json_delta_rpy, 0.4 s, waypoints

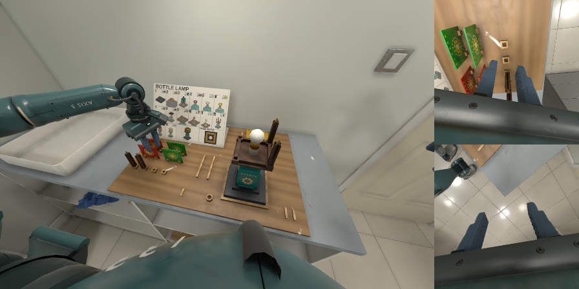R 379 -361 364, 0 1 -100, 88 -47 0, 63. L 445 333 195, 0 -1 -100, -94 33 0, 29. Base. Head 12 43. Camera 110 17 567, 72 15 -68, 21 -98 0

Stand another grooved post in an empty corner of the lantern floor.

{"right": {"position": {"x": 0.0, "y": 0.1, "z": 0.0}}, "left": {"position": {"x": 8.0, "y": 107.4, "z": -53.0}, "rotation": {"roll": 0.1, "pitch": -0.1, "yaw": 19.0}}, "base": {"forward": 0.1, "left": 0.0, "turn_left": 0.0}}
